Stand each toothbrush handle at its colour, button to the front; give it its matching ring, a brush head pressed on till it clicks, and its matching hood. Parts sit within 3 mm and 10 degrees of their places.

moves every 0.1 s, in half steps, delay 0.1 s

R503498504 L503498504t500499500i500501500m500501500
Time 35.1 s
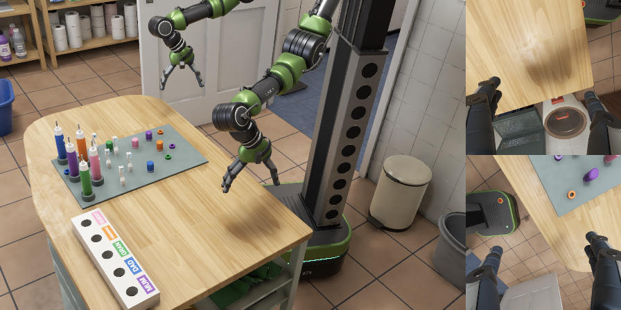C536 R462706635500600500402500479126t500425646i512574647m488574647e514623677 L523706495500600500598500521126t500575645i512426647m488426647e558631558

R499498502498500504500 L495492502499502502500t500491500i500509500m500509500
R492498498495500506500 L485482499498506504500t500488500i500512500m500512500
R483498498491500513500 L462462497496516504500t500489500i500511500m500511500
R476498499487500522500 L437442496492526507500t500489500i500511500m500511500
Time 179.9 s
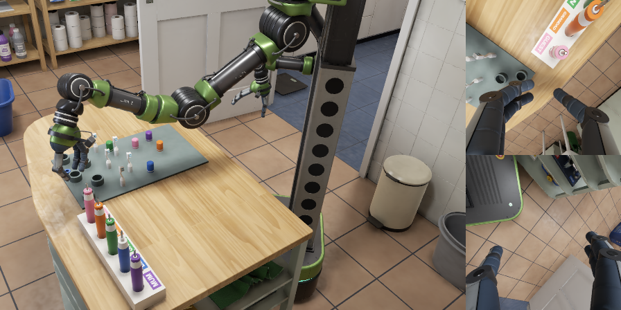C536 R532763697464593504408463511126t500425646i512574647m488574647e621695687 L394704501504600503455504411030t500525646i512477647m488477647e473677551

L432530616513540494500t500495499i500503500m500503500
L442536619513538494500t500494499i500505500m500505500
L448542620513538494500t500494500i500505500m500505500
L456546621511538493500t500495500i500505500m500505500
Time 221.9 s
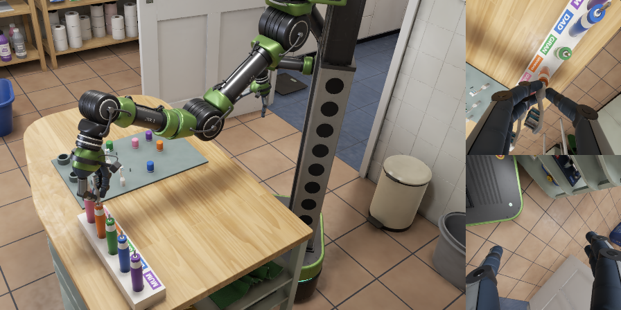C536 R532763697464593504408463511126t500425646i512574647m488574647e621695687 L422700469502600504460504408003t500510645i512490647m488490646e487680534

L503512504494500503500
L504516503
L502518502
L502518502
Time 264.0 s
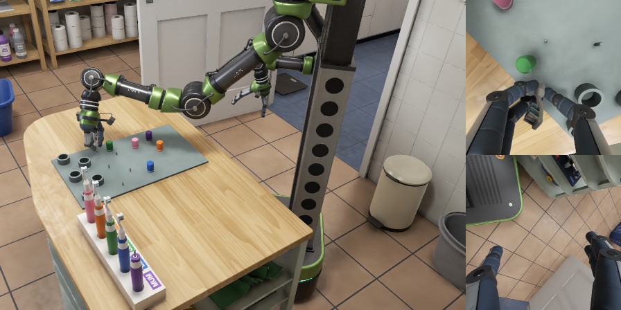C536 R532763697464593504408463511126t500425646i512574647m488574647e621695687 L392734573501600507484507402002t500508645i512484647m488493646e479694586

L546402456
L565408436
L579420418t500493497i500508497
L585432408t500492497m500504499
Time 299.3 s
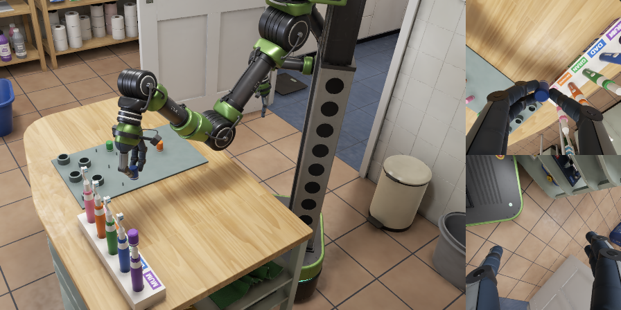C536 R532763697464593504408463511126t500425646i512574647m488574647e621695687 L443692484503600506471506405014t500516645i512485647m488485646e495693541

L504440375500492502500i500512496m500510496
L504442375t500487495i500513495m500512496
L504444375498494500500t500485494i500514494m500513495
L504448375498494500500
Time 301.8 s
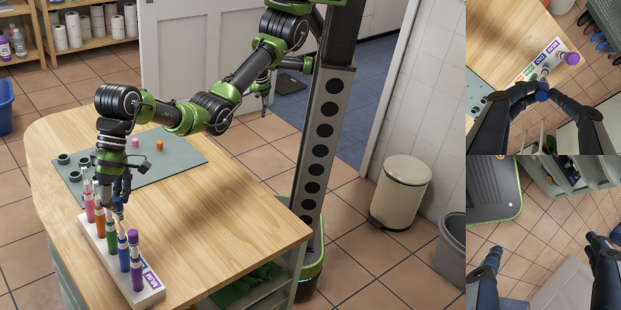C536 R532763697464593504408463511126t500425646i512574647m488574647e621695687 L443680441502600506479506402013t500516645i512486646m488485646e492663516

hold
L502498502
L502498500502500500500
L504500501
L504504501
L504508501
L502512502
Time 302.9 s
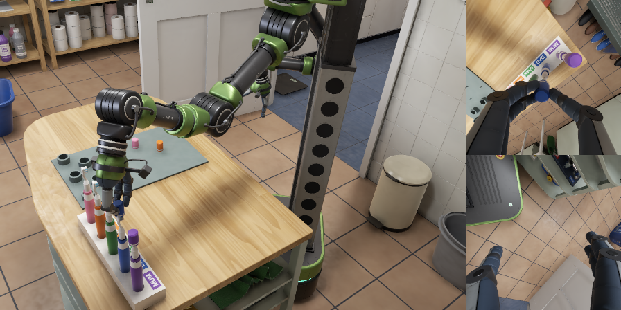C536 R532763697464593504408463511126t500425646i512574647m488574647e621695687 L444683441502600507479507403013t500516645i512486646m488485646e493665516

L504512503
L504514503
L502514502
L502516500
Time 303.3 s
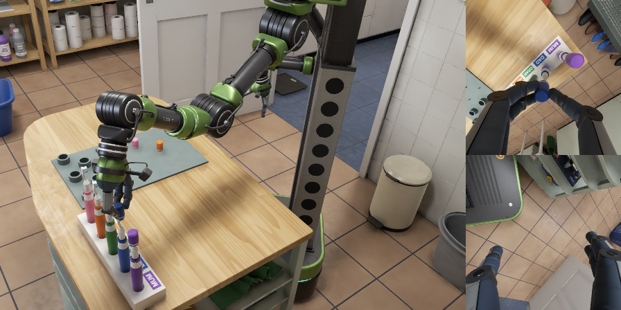C536 R532763697464593504408463511126t500425646i512574647m488574647e621695687 L444685441502600507479507402013t500516645i512486646m488485646e493666517

L502516502
L502516502
L502514502
L502514502
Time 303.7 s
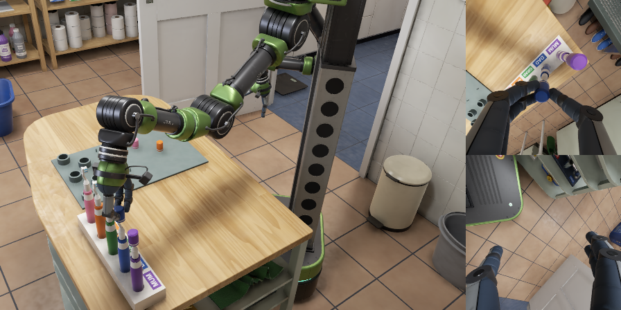C536 R532763697464593504408463511126t500425646i512574647m488574647e621695687 L444687441502600507479507403013t500516645i512486646m488485646e493667517

L502516502i500513495m500514494
L502516502
L502516502
hold
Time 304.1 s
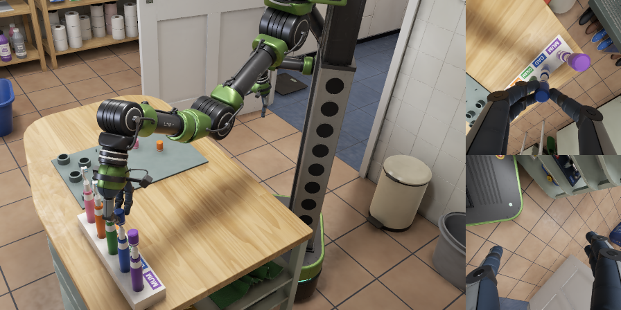C536 R532763697464593504408463511126t500425646i512574647m488574647e621695687 L444690441502600507479507403013t500516645i512486646m488485646e494668518

hold
hold
hold
L502500502t500488495i500511496m500511496
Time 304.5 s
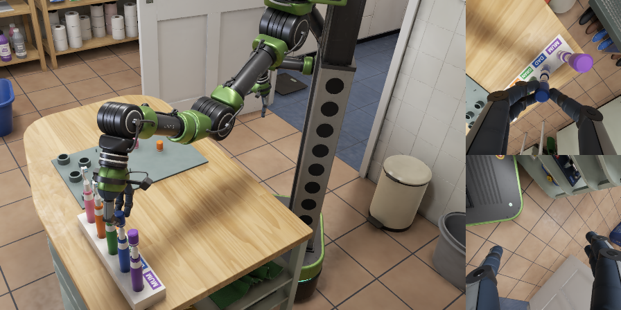C536 R532763697464593504408463511126t500425646i512574647m488574647e621695687 L444690441502600507479507403016t500517645i512485647m488484646e494669518

L502498502t500495499i500504499m500504499
Lt500501500i500499500m500499500
Lt500502500i500498500m500498500
L502498502t500503500i500497500m500497500
Lt500504500i500496500m500496500
Lt500509500i500489500m500490500
Lt500507500i500491500m500492500
Li500494500
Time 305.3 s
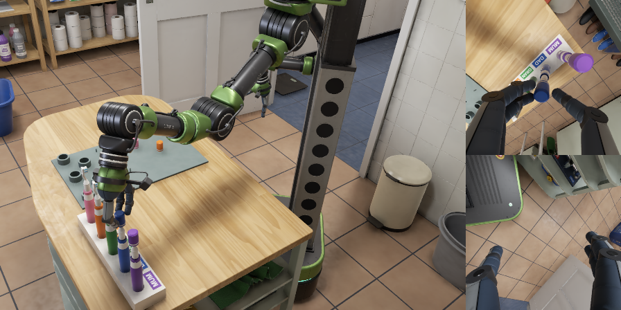C536 R532763697464593504408463511126t500425646i512574647m488574647e621695687 L444691441502600507479507403033t500525645i512476647m488476646e494669518

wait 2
L502496500
L502484500
L501470504
L497456522
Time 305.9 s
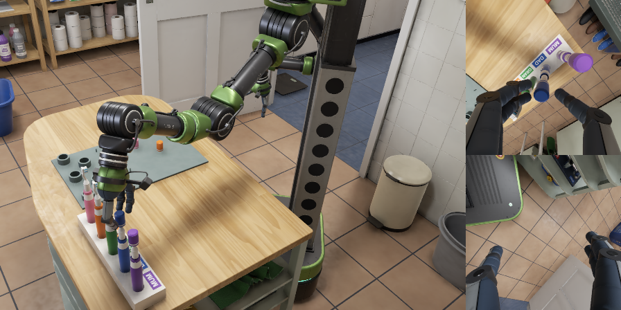C536 R532763697464593504408463511126t500425646i512574647m488574647e621695687 L444689441502600507479507402036t500527645i512474647m488474646e494668517

L490452545
L480462578500502500500
L472478605
L466498623500504500500
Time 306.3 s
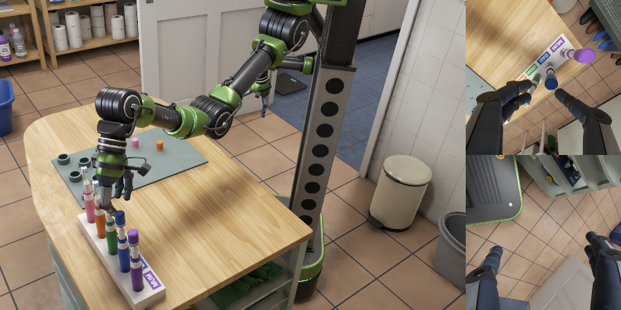C536 R532763697464593504408463511126t500425646i512574647m488574647e621695687 L441683449502600506478507403036t500527645i512474647m488474646e491671521

L465508628
L465518630
L465522630502502500500
L465526628502504500500
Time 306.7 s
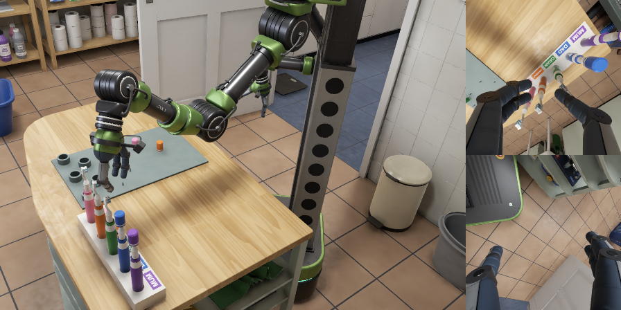C536 R532763697464593504408463511126t500425646i512574647m488574647e621695687 L435684470501600506477506403036t500527645i512474647m488474646e488681533

L465528628
L465530627500504500500
L467532629
L467534627500502500500
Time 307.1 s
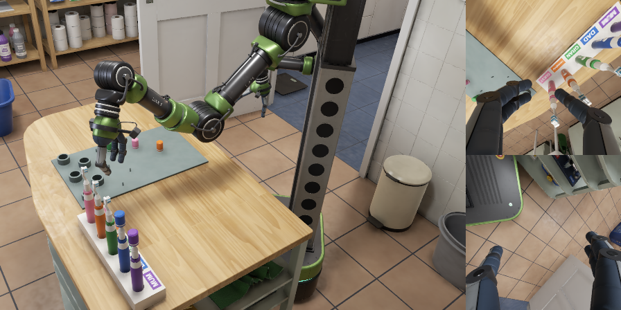C536 R532763697464593504408463511126t500425646i512574647m488574647e621695687 L428690494501600506475506403036t500527645i512474647m488474646e486689545

L467536627500502500500
L465538625
L465538625500502500500
L465540625500504500500
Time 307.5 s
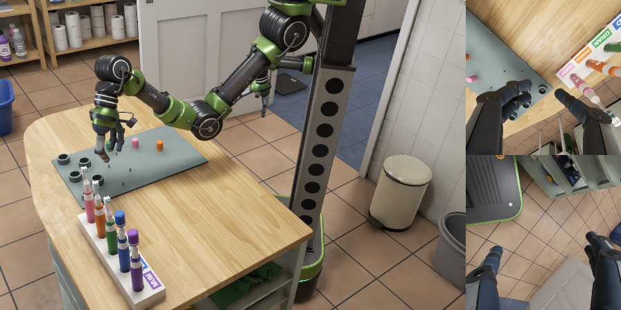C536 R532763697464593504408463511126t500425646i512574647m488574647e621695687 L422696513501600505474506404036t500527645i512474647m488474646e486695557

L467542625
L467542625
L467544625500502500500
L466546623500502500500
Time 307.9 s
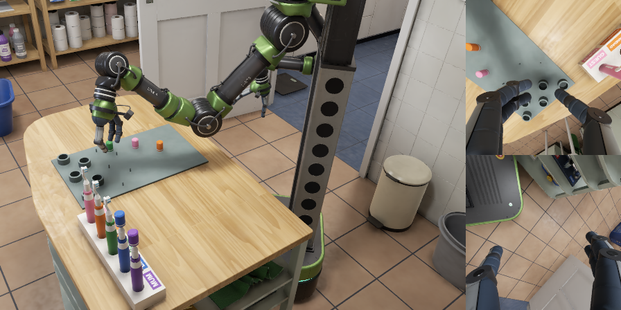C536 R532763697464593504408463511126t500425646i512574647m488574647e621695687 L416704536502600505472505404036t500527645i512474647m488474646e487699569

L466548621500504500500
L466550621
L468552621
L468556619500502500500
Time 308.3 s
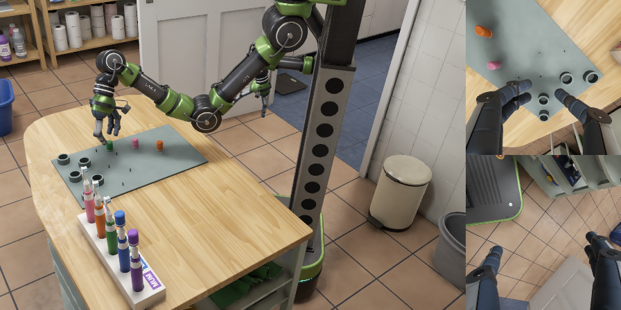C536 R532763697464593504408463511126t500425646i512574647m488574647e621695687 L410713556502600505471505405036t500527645i512474647m488474646e487701579

L469556613
L472556601500504502500
L477552584
L486546561
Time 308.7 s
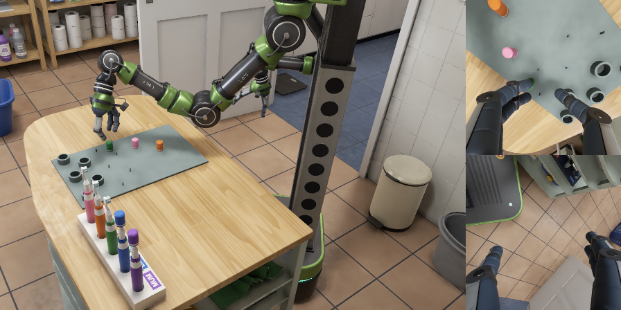C536 R532763697464593504408463511126t500425646i512574647m488574647e621695687 L405722572502600504469505405036t500527645i512474647m488474646e488701586

L491538537
L498526518
L499516508502500500500
hold
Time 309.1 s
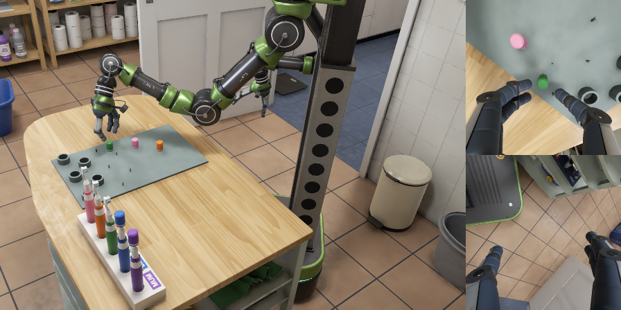C536 R532763697464593504408463511126t500425646i512574647m488574647e621695687 L403728579502600504469505405036t500527645i512474647m488474646e488702588

L502502500
hold
hold
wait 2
L503500496
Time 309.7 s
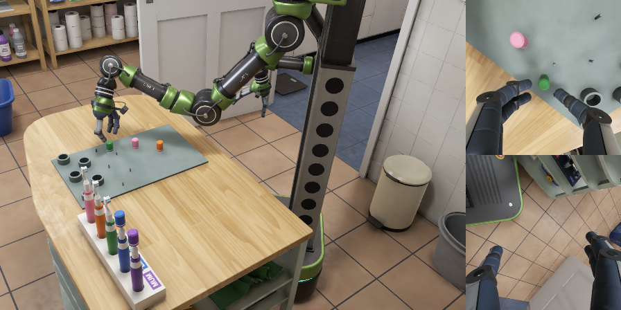C536 R532763697464593504408463511126t500425646i512574647m488574647e621695687 L403729579502600505469505405036t500527645i512474647m488474646e489702588

hold
hold
hold
hold
L500508500t500499500i500501500
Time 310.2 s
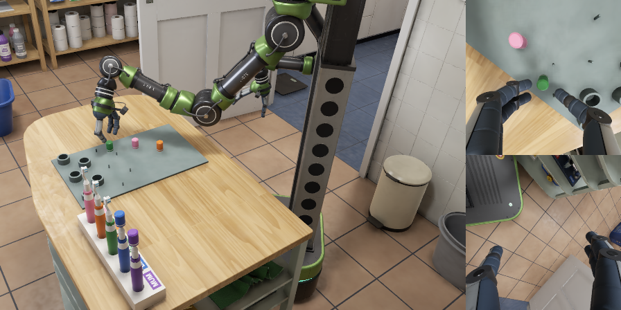C536 R532763697464593504408463511126t500425646i512574647m488574647e621695687 L403729579502600505469505405036t500527645i512474647m488474646e489702588

L500518500t500495499i500505499m500503500
L500532500t500497500i500504500
L502540500t500496499i500503499
L502538498t500490497i500508498m500507498
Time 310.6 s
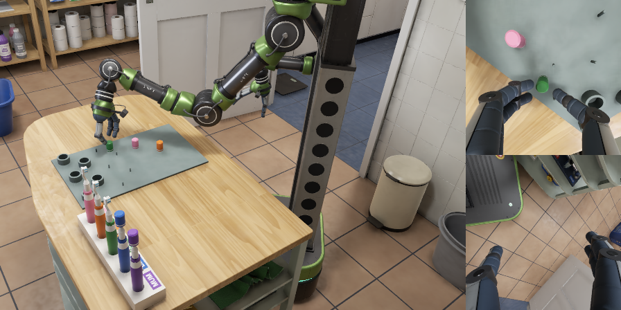C536 R532763697464593504408463511126t500425646i512574647m488574647e621695687 L403734579502600505469505405028t500522645i512478646m488477646e490702588

L502530500t500498500i500502500m500501500
L502518500t500503501i500498501m500500501
L502510500t500506502
hold
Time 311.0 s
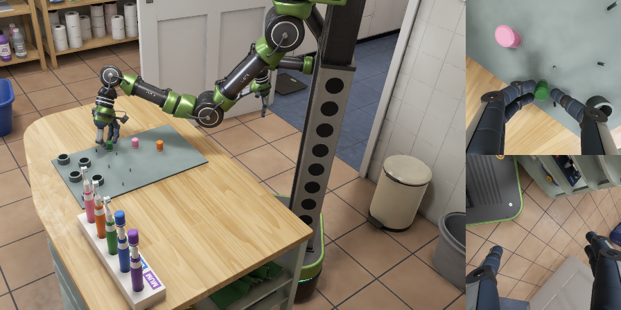C536 R532763697464593504408463511126t500425646i512574647m488574647e621695687 L403738578502600505469505405028t500523645i512478647m488478647e491703588

hold
Lt500496500i500504500m500504500
Lt500495500i500505500m500505500
Lt500495500i500505500m500505500
Lt500495500i500505500m500505500
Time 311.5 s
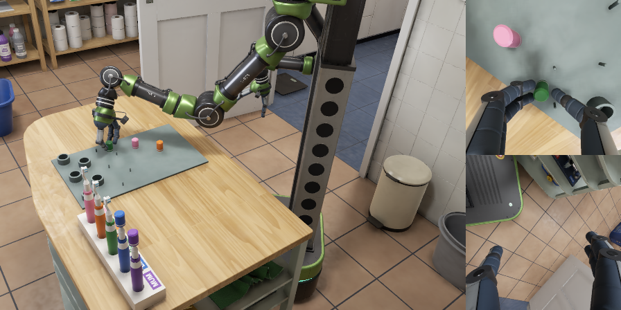C536 R532763697464593504408463511126t500425646i512574647m488574647e621695687 L403738578502600505469505405021t500520645i512481647m488481647e491703588

Lt500495500i500505500m500505500
Lt500501500i500505500m500505500
Lt500496499i500503499m500503499
Lt500489496i500507497m500507497
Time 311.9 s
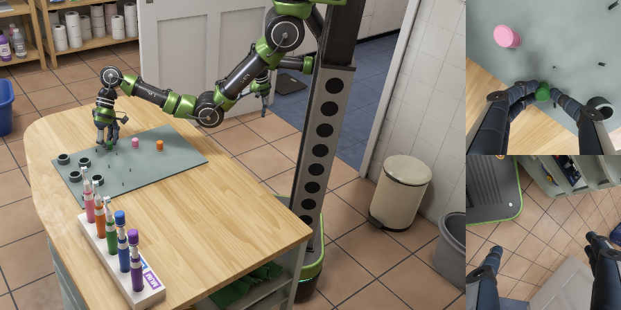C536 R532763697464593504408463511126t500425646i512574647m488574647e621695687 L403738578502600505469505405016t500518646i512485647m488485647e491703588

Lt500482492i500510495m500511495
Lt500483492i500511495m500512495
Lt500483493i500512495m500514495
Lt500485494i500513495m500515494
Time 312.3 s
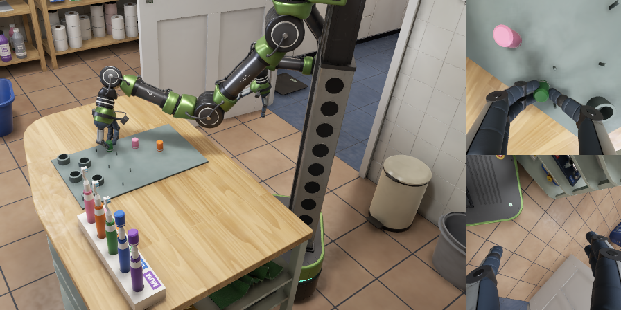C536 R532763697464593504408463511126t500425646i512574647m488574647e621695687 L403738578502600505469505405013t500515644i512485646m488484647e491703588

hold
hold
L502486498
L503470492
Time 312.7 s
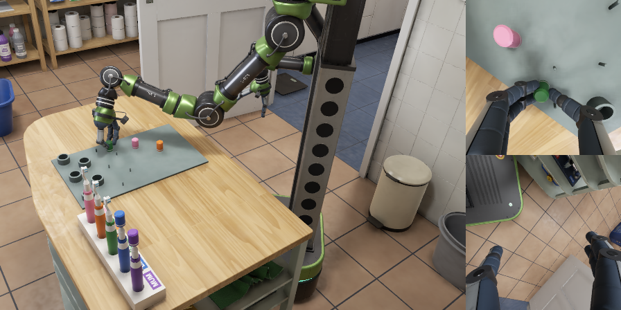C536 R532763697464593504408463511126t500425646i512574647m488574647e621695687 L403738578502600505469505405013t500515644i512485646m488484647e491703588

L508448469
L516432442
L523422414500498500500
L528420397
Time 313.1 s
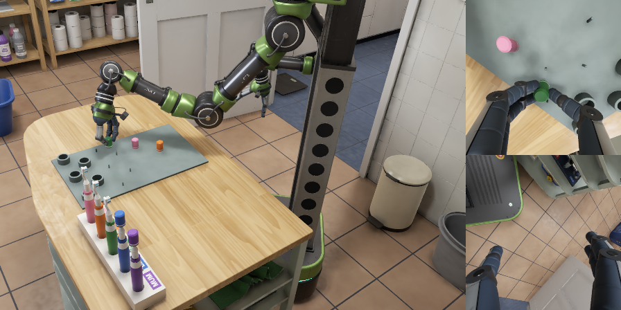C536 R532763697464593504408463511126t500425646i512574647m488574647e621695687 L405726568501600505469505405013t500515644i512485646m488484647e490703585

L529424387
L530426383502498500500
L530430381
L532432379
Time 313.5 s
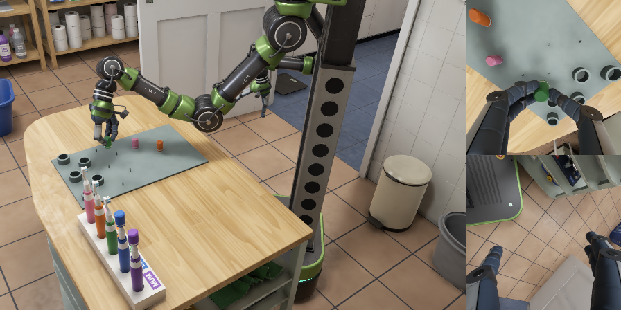C536 R532763697464593504408463511126t500425646i512574647m488574647e621695687 L409715551501600506470506405013t500515644i512485646m488484647e488701576

L532434379
L532434377500498500500
L532436377
L532438377500498500500
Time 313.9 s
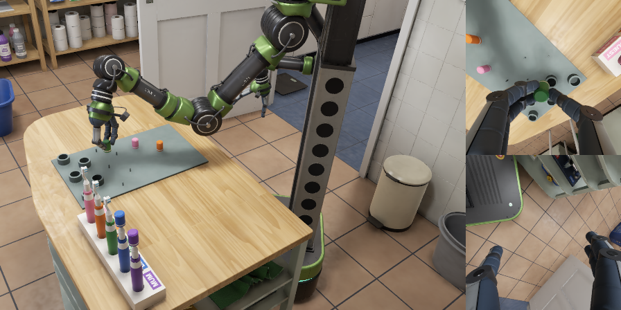C536 R532763697464593504408463511126t500425646i512574647m488574647e621695687 L415703528501600507471507405013t500515644i512485646m488484647e486697566

L532440377
L532440377500498500500
L532440377
L535442375500498500500
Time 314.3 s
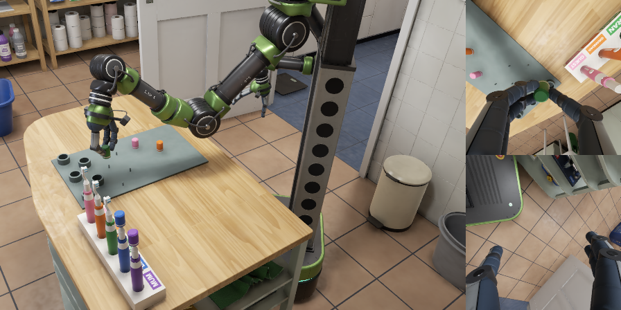C536 R532763697464593504408463511126t500425646i512574647m488574647e621695687 L420695510501600507472507404013t500515644i512485646m488484647e484691554

L535444375
L535446375500498500500
L533446375
L533448375
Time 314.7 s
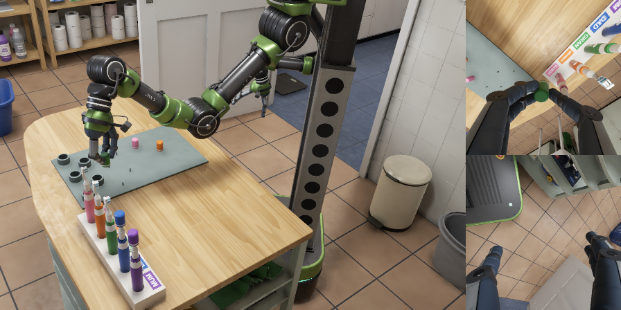C536 R532763697464593504408463511126t500425646i512574647m488574647e621695687 L425685485502600508473508404013t500515644i512485646m488484647e484683541

L535450373500498502500
L535456373
L534464379
L530474393500498500500
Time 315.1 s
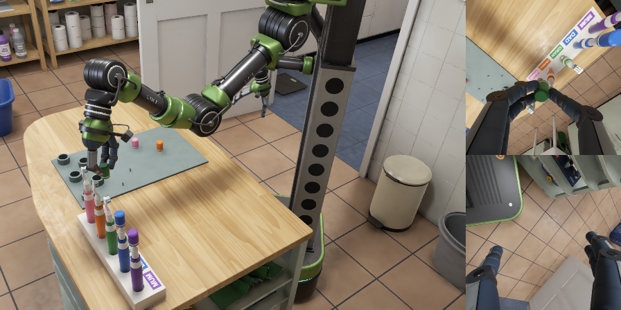C536 R532763697464593504408463511126t500425646i512574647m488574647e621695687 L430679467501600508473508404013t500515644i512485646m488484647e485672528

L523492418
L515506446
L510514473
L505510491
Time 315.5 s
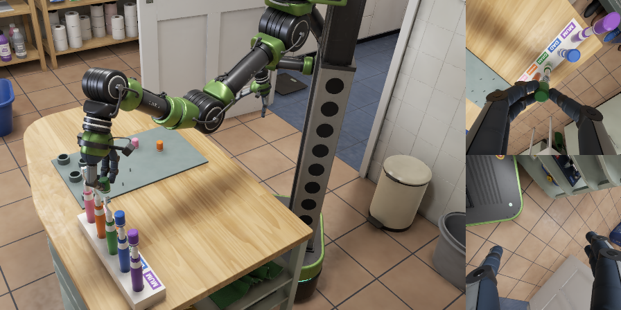C536 R532763697464593504408463511126t500425646i512574647m488574647e621695687 L433679455501600509474509404013t500515644i512485646m488484647e487666522

hold
L502502502
hold
hold
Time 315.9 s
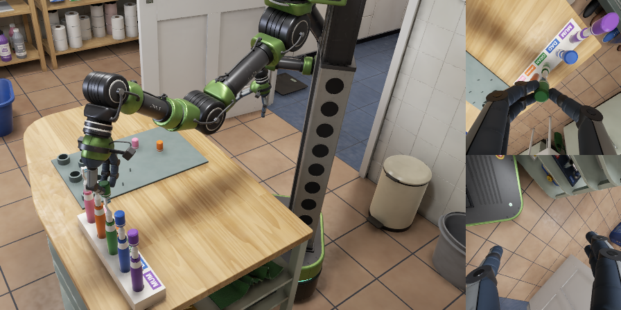C536 R532763697464593504408463511126t500425646i512574647m488574647e621695687 L433680455501600508474508404013t500515644i512485646m488484647e487667522

hold
hold
Lt500486494m500516493
L503496504
hold
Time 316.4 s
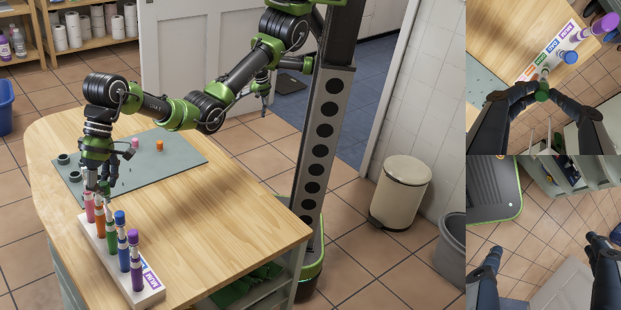C536 R532763697464593504408463511126t500425646i512574647m488574647e621695687 L433680455501600508474508404013t500515644i512486646m488485646e487667522

L503496504
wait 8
L502498502
L502500502
L502506502
L502510502
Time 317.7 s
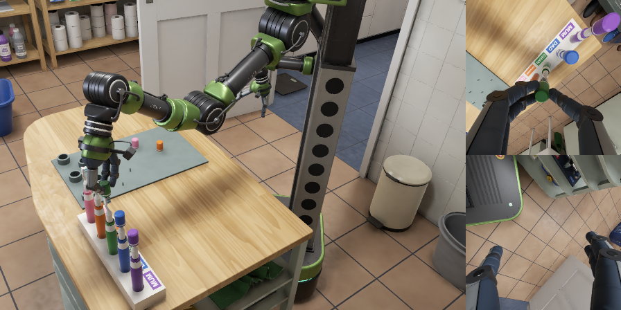C536 R532763697464593504408463511126t500425646i512574647m488574647e621695687 L433680455501600508474508404013t500515644i512486646m488485646e487667522

L502512502
L504512501
L504512501
L504512501
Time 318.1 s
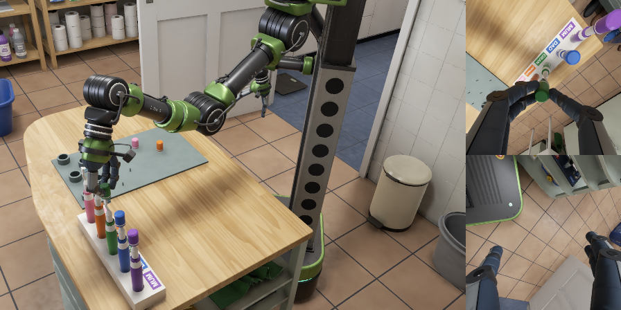C536 R532763697464593504408463511126t500425646i512574647m488574647e621695687 L433683455501600508474508404013t500515644i512486646m488485646e488668523

L502512502
L502512502
L502512502
L502514502
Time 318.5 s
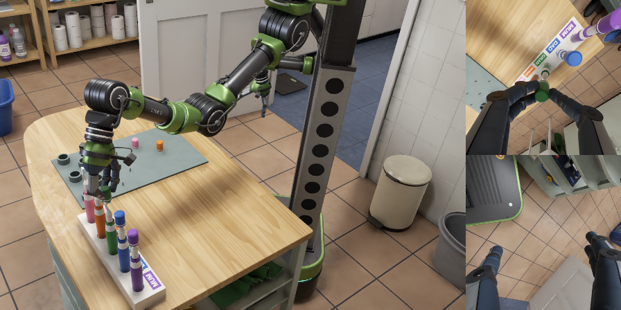C536 R532763697464593504408463511126t500425646i512574647m488574647e621695687 L433685455501600508474508404013t500515644i512486646m488485646e488669523

L502516502
L502516502
L502516502
L502516502
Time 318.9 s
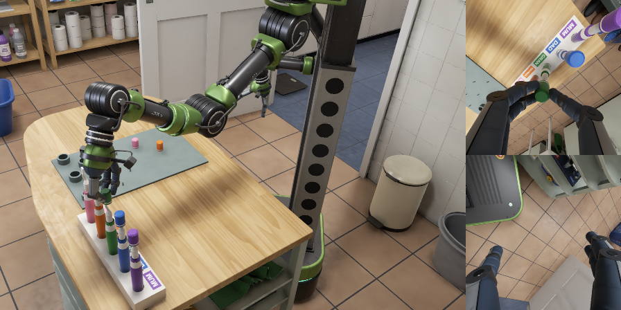C536 R532763697464593504408463511126t500425646i512574647m488574647e621695687 L433687455501600508474508404013t500515644i512486646m488485646e488671524

L502516502
L502516502
L502516502
L502514502
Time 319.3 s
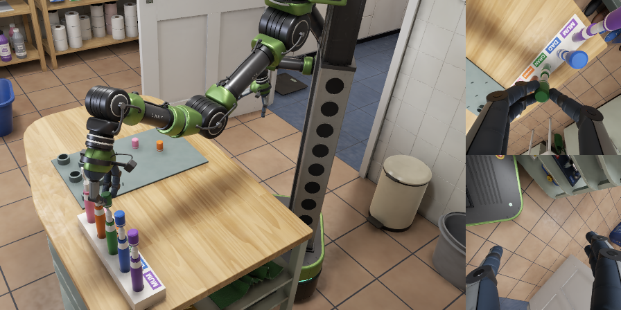C536 R532763697464593504408463511126t500425646i512574647m488574647e621695687 L433689455501600508474508404013t500515644i512486646m488485646e489672524

hold
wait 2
L502498502
L502496502500502498500
L502496502500508498500
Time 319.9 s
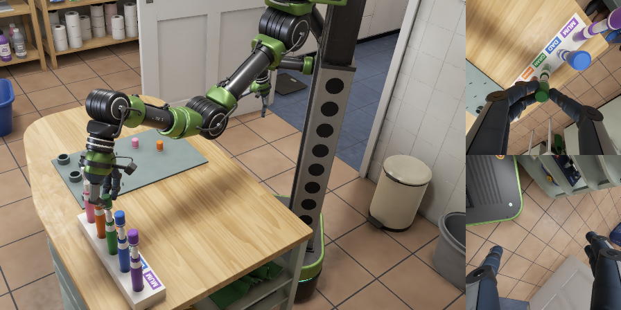C536 R532763697464593504408463511126t500425646i512574647m488574647e621695687 L433690455501600508474508404013t500515644i512486646m488485646e489672524

L502496502500514500500
hold
hold
hold
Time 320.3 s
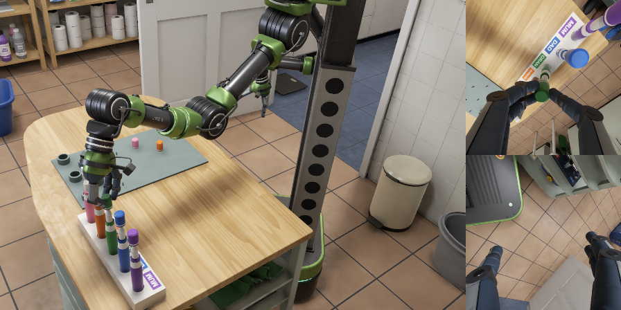C536 R532763697464593504408463511126t500425646i512574647m488574647e621695687 L433690455502600508468508406013t500515644i512486646m488485646e489672524

hold
Lt500493498i500506498m500508497
Lt500499500i500501500m500501500
Lt500501500i500498500m500499500
Lt500502500i500497500m500497500
Lt500503500i500497500m500496500
Lt500503500i500497500
Li500497500
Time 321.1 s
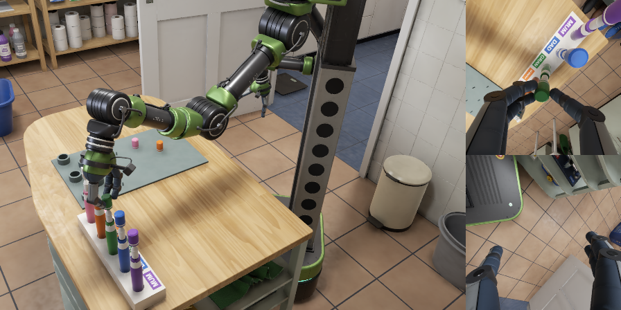C536 R532763697464593504408463511126t500425646i512574647m488574647e621695687 L433690455502600508468508406022t500520645i512481646m488480647e489672524

Lt500502500m500498500
Lt500502500i500498500
hold
Lt500506500i500494500m500495500
L502496502
hold
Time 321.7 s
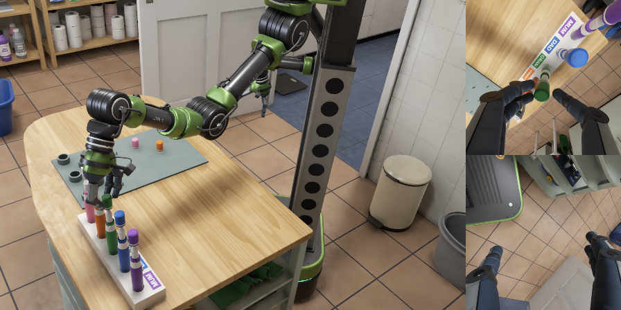C536 R532763697464593504408463511126t500425646i512574647m488574647e621695687 L433690455502600508468508406033t500526645i512476646m488476647e489672524

hold
L502490502
L502476502
L504460515500502500500
L507450537500504500500
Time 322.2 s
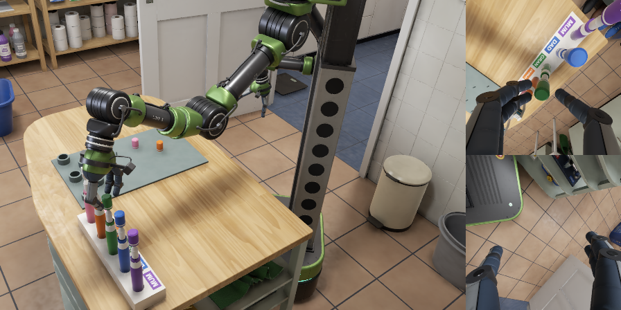C536 R532763697464593504408463511126t500425646i512574647m488574647e621695687 L433688455502600508468508406036t500527645i512474647m488474647e489671524

L511456570500508500500
L514474605500510500500
L515494627500514500500
L516512639500514500500
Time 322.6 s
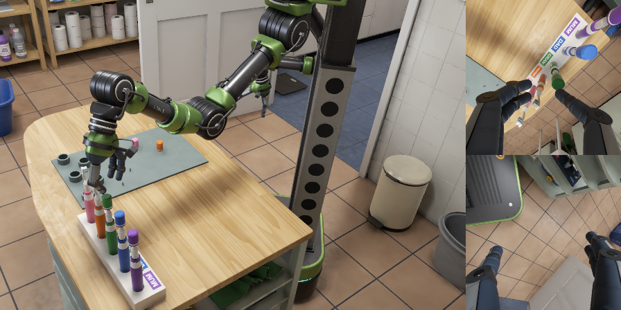C536 R532763697464593504408463511126t500425646i512574647m488574647e621695687 L435682470502600507463508408036t500527645i512474646m488474647e489678530

L518522642500514500500
L518530642500514500500
L518534642500514500500
L518538642500516498500
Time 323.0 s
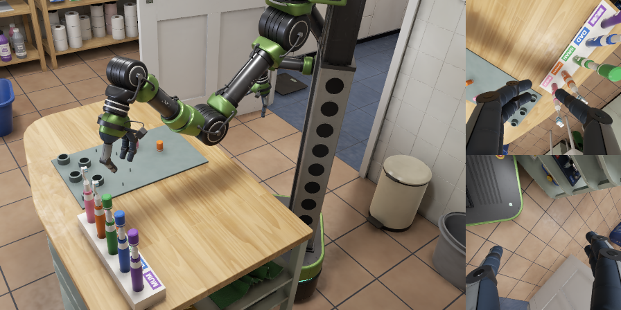C536 R532763697464593504408463511126t500425646i512574647m488574647e621695687 L437687493502600506455506411036t500527645i512474647m488474647e491691543

L518540640500514498500
L518542640500514498500
L516544637500514500500
L516546637500514500500
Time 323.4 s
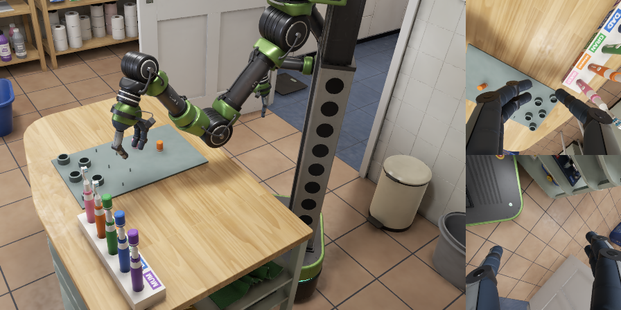C536 R532763697464593504408463511126t500425646i512574647m488574647e621695687 L439693513503600506449506414036t500527645i512474646m488474647e496702557

L516546635500514500500
L516548635500514500500
L517550633502514500500
L517552631502514500500
